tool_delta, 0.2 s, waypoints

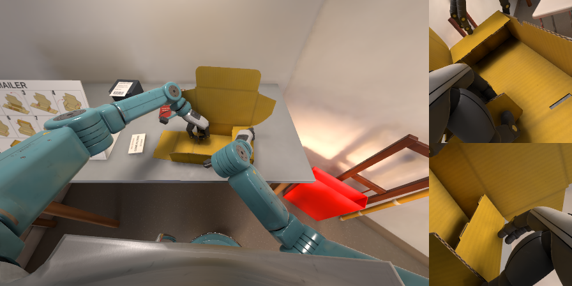R 122 469 298, 40 91 13, 21 -23 95, 81, tips 14 -1 124, 22 95 126, 4 96 125. L -61 531 394, -1 99 -13, -99 0 12, 0, tips 23 -33 107, 20 -47 106, 6 -45 63. Base. Head 4 55. Camera 554, 0 82 57, 100 0 0

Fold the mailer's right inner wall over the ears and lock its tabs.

R510496505503500499501t500500500i502498500 L501500503500501501500t496489492i503514489m500500500 B500500500
